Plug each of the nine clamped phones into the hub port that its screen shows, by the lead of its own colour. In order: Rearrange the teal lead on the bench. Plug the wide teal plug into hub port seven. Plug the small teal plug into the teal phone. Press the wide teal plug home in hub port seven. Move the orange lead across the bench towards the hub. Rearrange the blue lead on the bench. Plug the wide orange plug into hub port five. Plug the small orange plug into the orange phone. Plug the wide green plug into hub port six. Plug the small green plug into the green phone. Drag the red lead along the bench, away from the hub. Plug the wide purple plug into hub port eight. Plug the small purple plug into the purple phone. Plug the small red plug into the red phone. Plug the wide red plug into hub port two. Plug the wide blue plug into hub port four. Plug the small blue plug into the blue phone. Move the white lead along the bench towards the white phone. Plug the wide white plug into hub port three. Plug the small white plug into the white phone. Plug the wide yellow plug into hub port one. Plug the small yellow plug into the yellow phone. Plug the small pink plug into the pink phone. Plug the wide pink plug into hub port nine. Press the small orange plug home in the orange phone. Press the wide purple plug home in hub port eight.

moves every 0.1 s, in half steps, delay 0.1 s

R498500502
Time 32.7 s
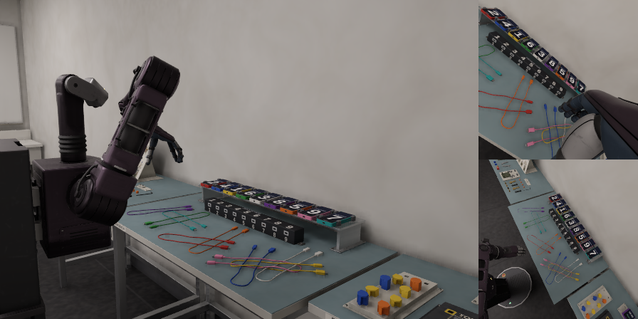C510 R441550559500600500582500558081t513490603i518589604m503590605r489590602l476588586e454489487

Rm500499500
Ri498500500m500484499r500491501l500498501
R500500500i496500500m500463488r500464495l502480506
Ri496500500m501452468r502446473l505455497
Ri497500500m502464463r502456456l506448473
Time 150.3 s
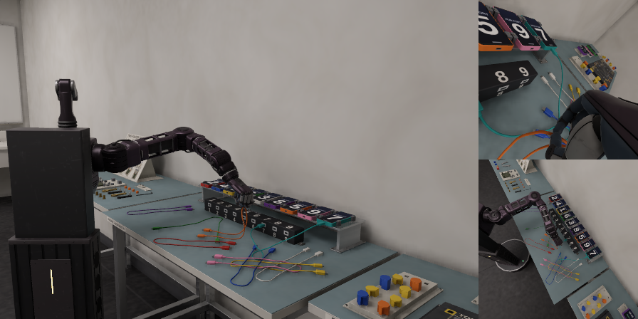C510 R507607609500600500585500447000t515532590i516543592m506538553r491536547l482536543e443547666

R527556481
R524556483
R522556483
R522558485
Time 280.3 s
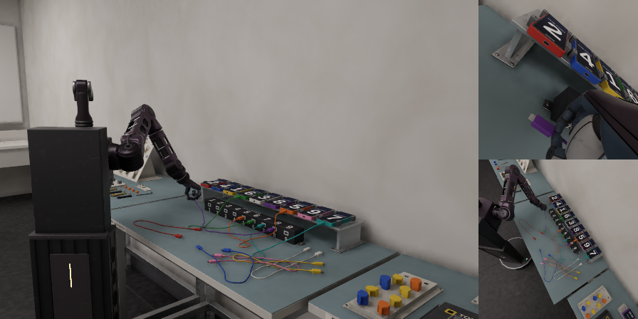C510 R446623709500600500590500543000t514531590i516544591m506538553r492535548l482535543e392523696

hold
hold
R519484476500514500500
R541468449500526500500
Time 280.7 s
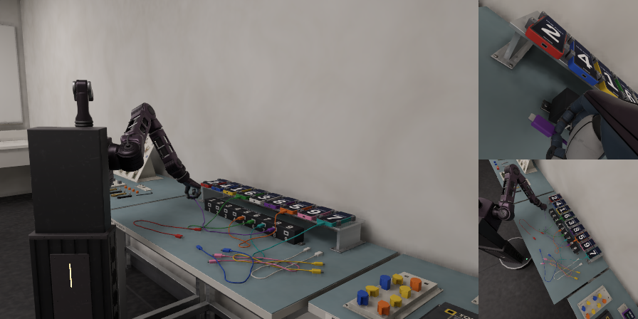C510 R447622708500600500592500539000t514531590i516544591m506538553r491535547l482536543e393521696

R555456428500534500500
R562452419498540502500
R567452414498544502500
R569456414498544500500
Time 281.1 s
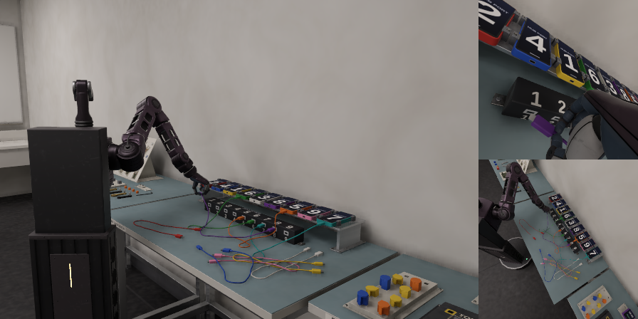C510 R461613691499600500599501512000t514531590i516544591m506538553r491535547l482536543e403513690

R572470410498546500500
R572486410498546500500
R574494410498548498500
R574496410498548498500
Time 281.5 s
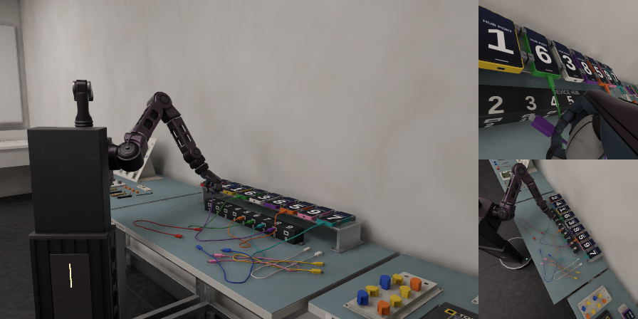C510 R477609672498600500597502477000t514531590i516544591m506538553r491535547l482536543e416511685

R574498410498546500500
R574500408498546500500
R574500408498546498500
R575498411498548498500
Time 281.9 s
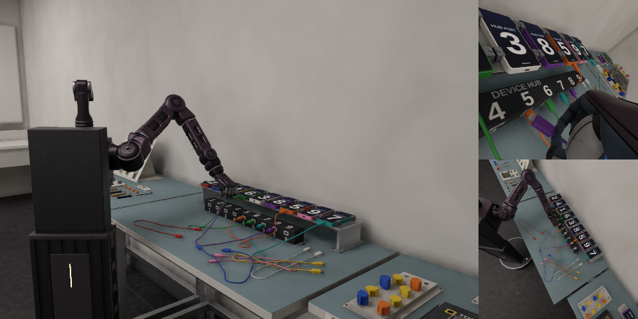C510 R493609653498600499584502446000t514531590i516544591m506538553r491535547l482536543e432514679

R579502417498548500500e571544479
R581508429496546500500e568558484
R581516462498538500500e560570491
R575520493498530498500e549572496
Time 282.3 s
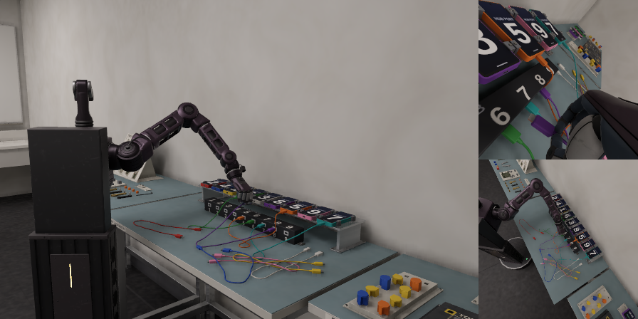C510 R511611639497600499561501421000t514531590i516544591m506538553r491535547l482536543e447525675

R557520515498518498500
R540514521498508498500
R524508519
R514504514
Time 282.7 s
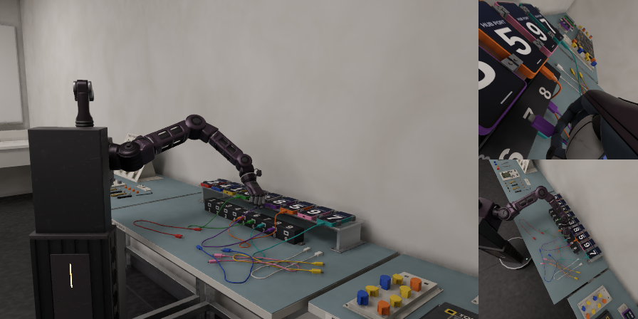C510 R521614642497600498554500416000t514531590i516544591m506538553r491535547l482536543e452535675

hold
R500500502
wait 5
R498498502
hold
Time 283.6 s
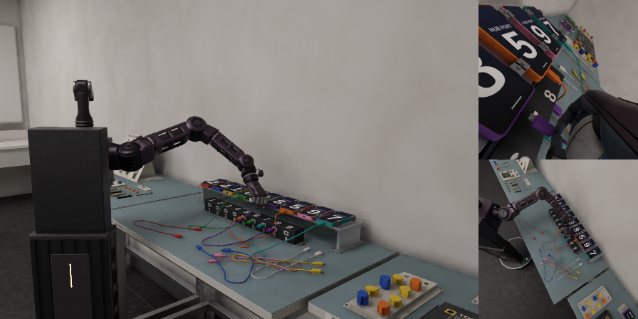C510 R522615643498600498555500416000t514531590i516544591m506538553r491535547l482536543e452535675

hold
hold
R500498500500502502500
R504500500
R504500500498500502500
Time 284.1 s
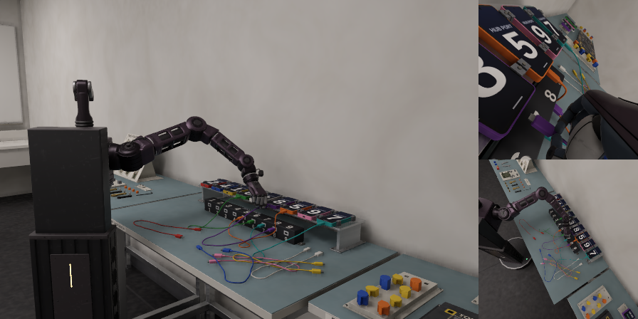C510 R522614644497600498554500416000t514531590i516544591m506538553r491535547l482536543e452536675

R504498502
R501498504
R502498502
R502498502
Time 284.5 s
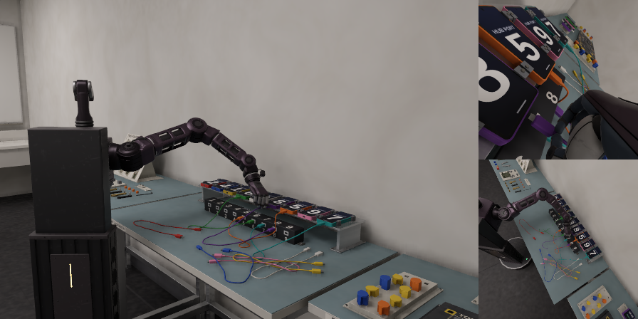C510 R523615644496600497554500416000t514531590i516544591m506538553r491535547l482536543e453537675

R504498502
R503500504
R503500504
R503498504
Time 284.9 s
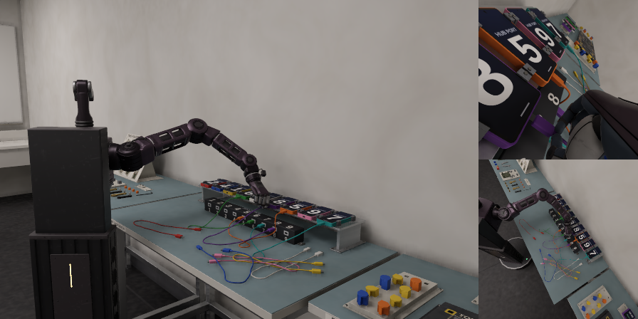C510 R524615645496600497554500416000t514531590i516544592m506538553r491535547l482536543e453538675

R505498507
R507500509
R509500511
R508500513
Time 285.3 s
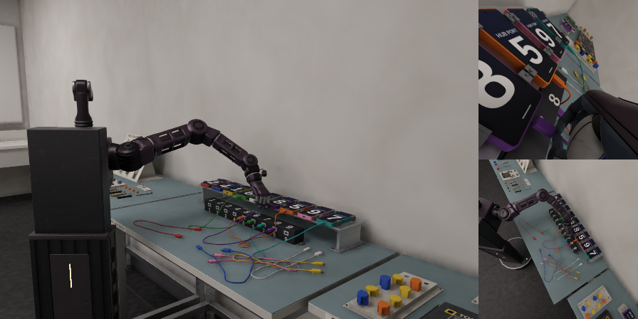C510 R525615645496600497554500416000t512532590i516544592m506538553r491535547l482536543e454539674

R508500517
R510500519
R510500519
hold
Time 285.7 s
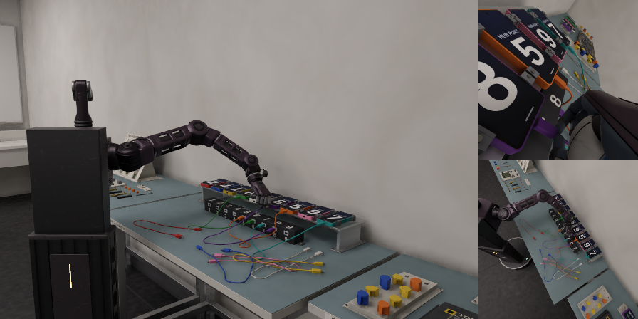C510 R526615646496600497553500415000t511532590i516544592m506538553r491535547l482536543e455540674

R508498517
R508498517
hold
hold
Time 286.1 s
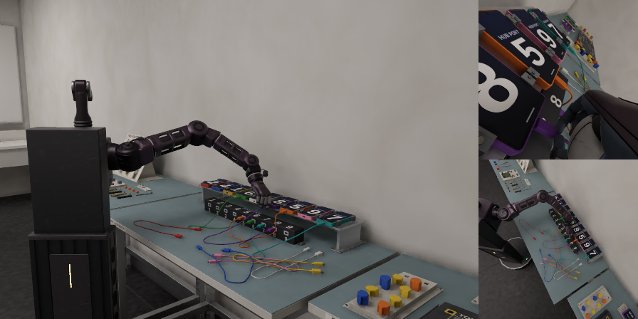C510 R526615646496600497553500415000t511533590i516544592m506538553r491535547l482536543e455540674

R510498519
R509498521
R510500517
R512500520
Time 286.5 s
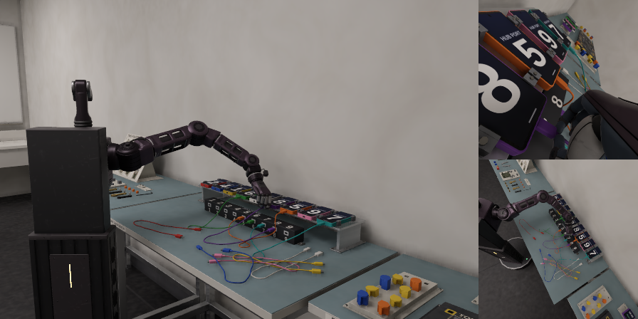C510 R526615646496600497553500415000t511533590i516544592m506538553r491535547l482536543e455541674

hold
hold
R501498508t506514492r500501500
R494498499t505509494i502490492m500500502r500500501l501499502
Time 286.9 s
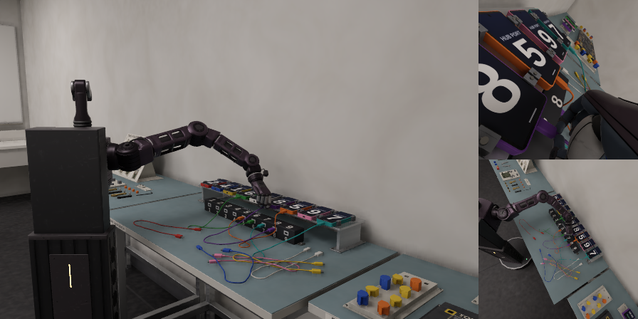C510 R526615646496600497553500415000t511532590i516544592m506538553r491535547l482536543e454540674

R494498497t504500498i500501497m500499506r500499505
R492494499500500500500t503493501i499509500l501498506
R476474501500506500500t502492501i498510500m500500505r500499507l500499504
R453456502500512500500t501492502i498509501
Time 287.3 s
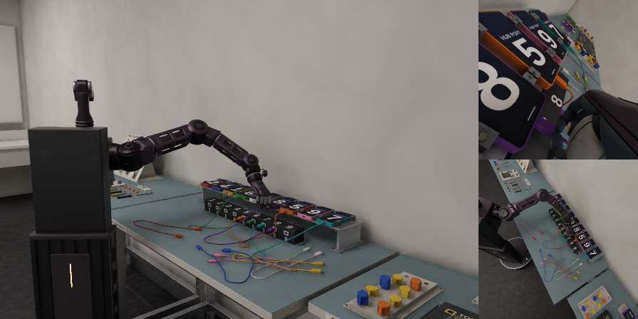C510 R525614646496600498553500415001t514529590i515549591m506537558r491534551l482534546e452537675

R417466504500524498500t500497500i499504500m499500504r500499503l500500501
R388488506500534498500i500501500r500500501l500500501
R376502507498538498500t500501500i500499500
R376504507498538500500l500500501
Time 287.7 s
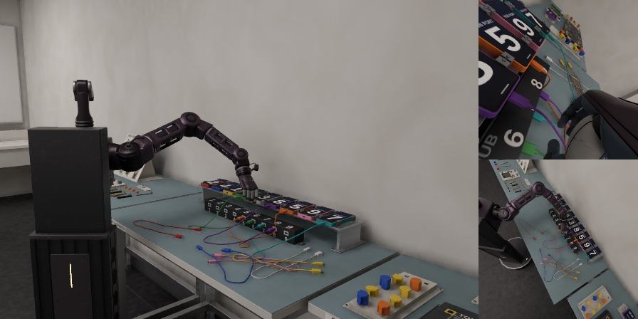C510 R506609647498600499536500407009t515524590i514555592m505536562r491534555l482534548e439530685

R378506505500538500500
R376510505500538500500
R374512505500538500500
R374512507500538500500e432500530
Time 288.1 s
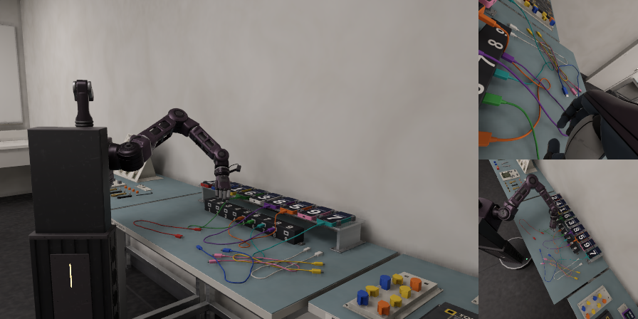C510 R480610648499600499509499400008t515525591i515555592m505536562r491534555l482534549e424527692

R376512507500538500500
R376512505500538500500
R376516505500540500500
R378522505502538500500
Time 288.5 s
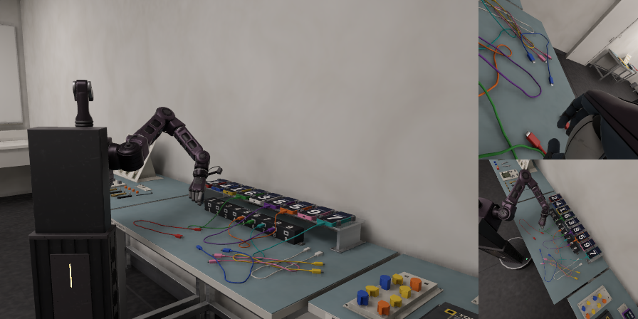C510 R454613650500600499482499402008t515525591i515555592m505536562r491534555l482534549e409526697

R391532505502534500500
R409542503500528502500
R441552503500518502500
R471554503502510502500
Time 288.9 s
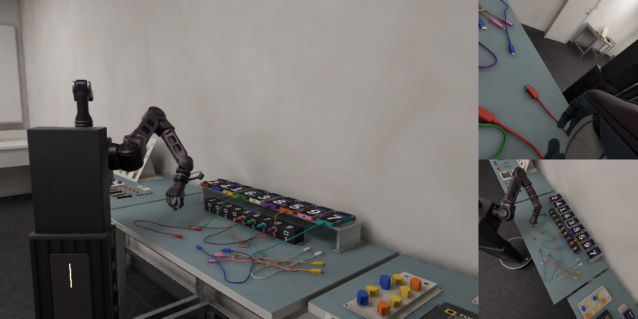C510 R433621650500600500460500408008t515525591i515555592m505536562r491534555l482534549e403529699

R488536501
hold
R498500498500500500500
hold
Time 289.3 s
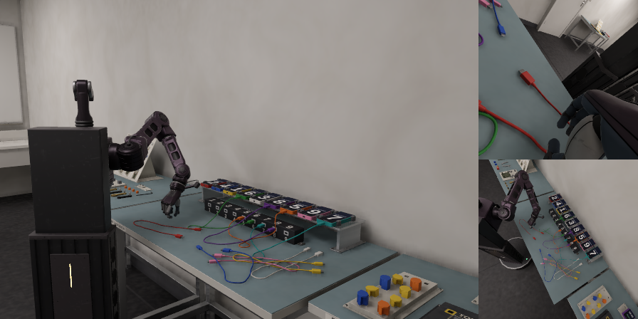C510 R431627651500600500457500410008t515525591i515555592m505536562r491534555l482534549e406532700

R500502498500498500500
R504514497500492500500
R511530493500486500500
R511538491500486500500
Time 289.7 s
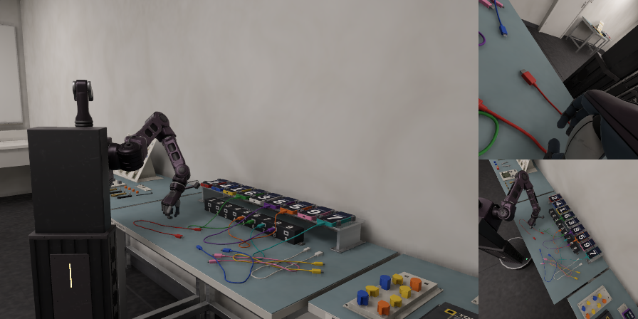C510 R432629650500600500461500408008t515525591i515555592m505536562r491534555l482534549e408535700

R509540493500488500500
R502532496
R498524498
R498514500
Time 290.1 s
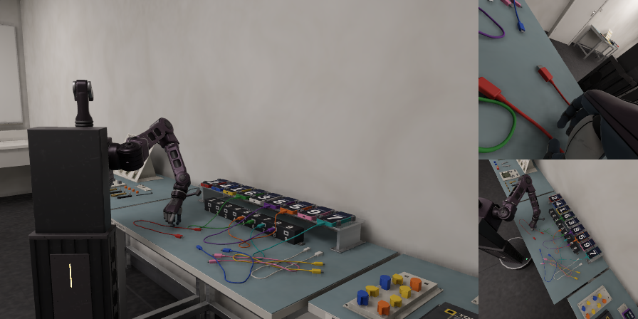C510 R434637649499600500467499405008t515525591i515555592m505536562r491534555l482534549e411541701

hold
hold
hold
Rt500504500i501495500l501499501
hold
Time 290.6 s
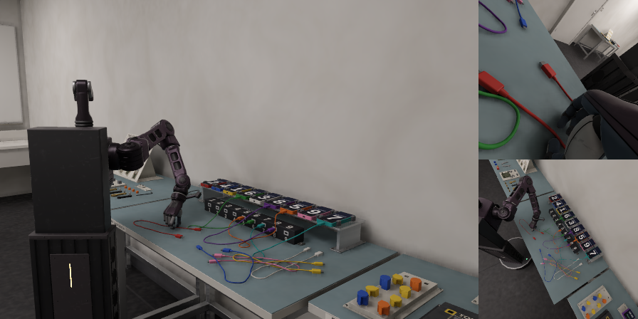C510 R434638649500600500467500405007t515525591i515554592m505536562r491534555l482533549e412541701

Ri501495500
Ri500495500
Rt500501500i500495500
Rt500496500i500495500
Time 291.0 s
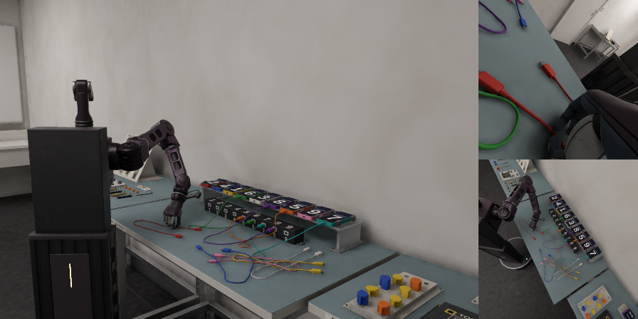C510 R434638649500600500467500406001t515529591i515548592m505536562r491534555l482533550e412541701

Rt500496500i501495499
Rt500504498i501496498m500500499
Rt500505500i501495499m501500500
hold
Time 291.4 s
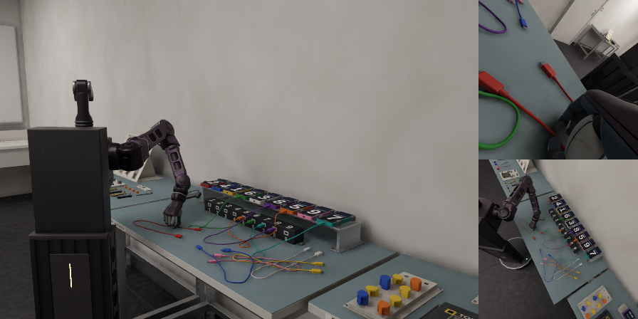C510 R434638649500600500467500406000t515530590i516543591m505536562r491534555l482533550e412541701

Rt500504500i500496499m500500501
Rt500505500
hold
Rt501505497i501495496m500500499
Rt502510493i503489492m500500498r500500498l500500498
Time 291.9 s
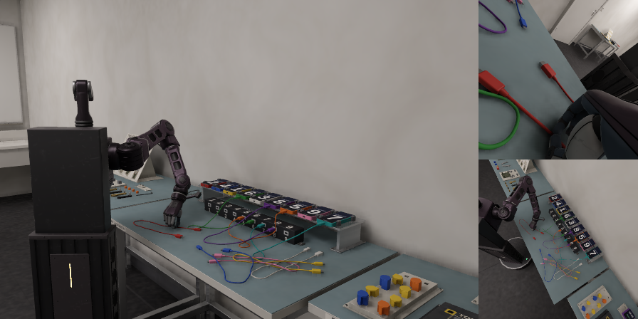C510 R434638649500600500467500406000t514531591i516542592m505536561r491534555l482533549e412541701

Rt503515490i504485488m500500497
Rt503516490i504485488m500500497r500500497l501500498
Rt502516490m500500497l501500498
Rm500500497r500500498
Rr500500498l500500498
R494494501m500500497r500500498l500500498
R483486508r500500498
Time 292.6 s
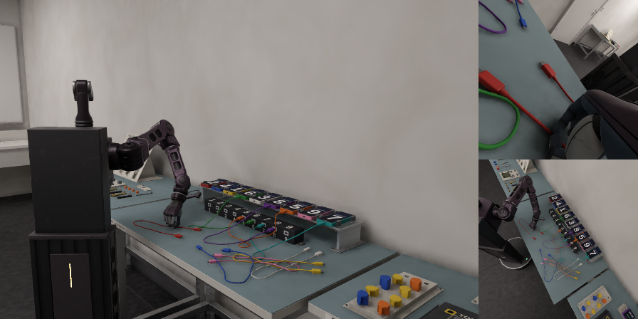C510 R434638649500600500467500406000t514531591i516542592m505537557r492534551l482533546e411541701

R470480514m500500497r500500498l500501498
R461482519r500500498
R457488523m500501498r500501498
R455492525l500501499
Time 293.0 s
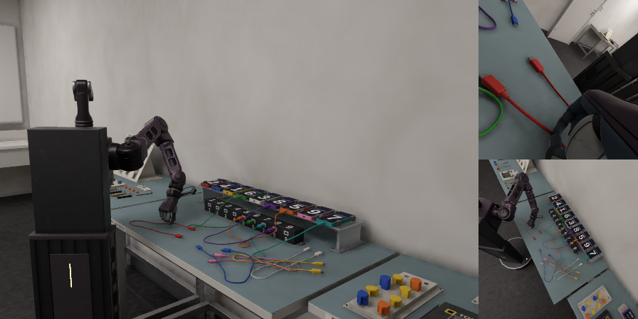C510 R426634654500600500467500406000t514531591i516542592m505537554r492534549l482534544e402537702

R455496525m500501499r500501499
R459498523r500501499l500501499e448496500
R463498520e448500500
R470498514e454504498
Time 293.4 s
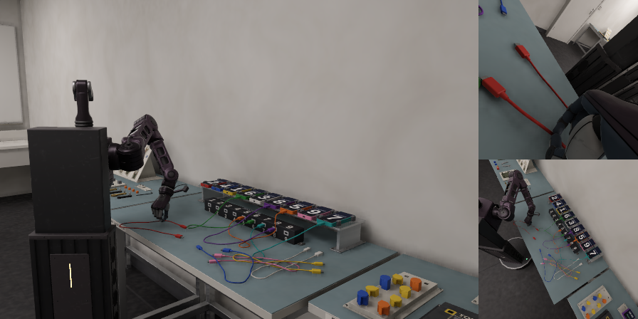C510 R418634659500600500467500405000t514531591i516542592m505538553r492535548l482535543e390536701

R479500509r500501499e466504500
hold
hold
hold
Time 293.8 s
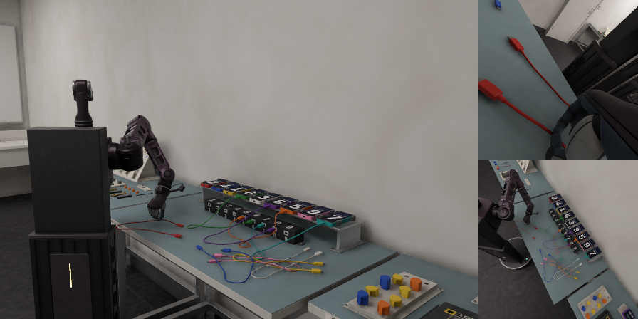C510 R415634660500600500467500406000t514531591i516542592m505538553r492536547l482535543e386536701

hold
hold
Rt502513492i503488491m500500501r500500501
Rt501503496i501500496m500499504r500499503l501499503
Rt500493500i499513499m500499507r500498507l501498506
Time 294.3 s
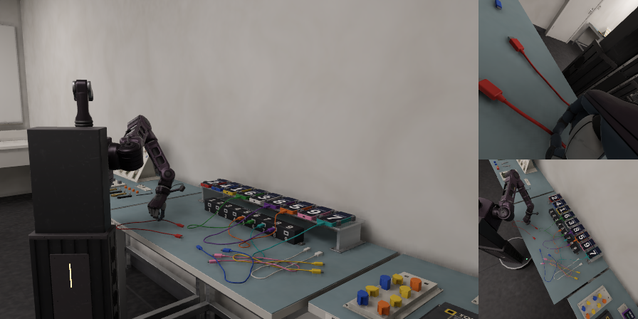C510 R415634660500600500467500406000t514531591i516542592m505538553r492536547l482535543e386536701

Rt500489500i498516500m500499508r500499504l500499504
Rt499488501i497516501
Rt499493501i498508501r500500502l500500501
Rt500498500i500502500
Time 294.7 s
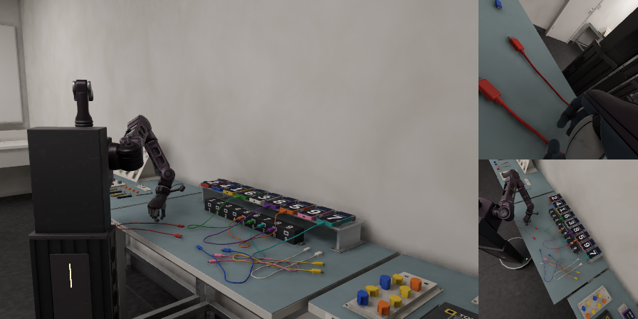C510 R415634660500600500467500405014t514521590i514558591m505536562r492534552l482533547e386536701

hold
R498488498i500499500r500500502l500500501
R498472498l500500501e503466490
R498460500l500500501e508450483
